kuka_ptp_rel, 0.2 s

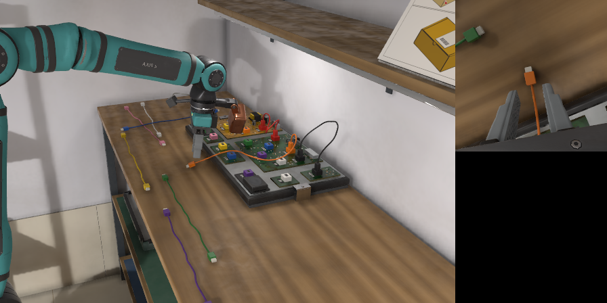R joints 5 5 104 4 79 30, 665 -41 50, -13 9 -99, 59 81 0, 30. Base. Camera -136 -1011 616, 63 66 -41, 72 -69 -1

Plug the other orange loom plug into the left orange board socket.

PTP_REL {A1 -0.22, A2 0.10, A3 1.27, A4 -0.33, A5 -1.79, A6 0.26}
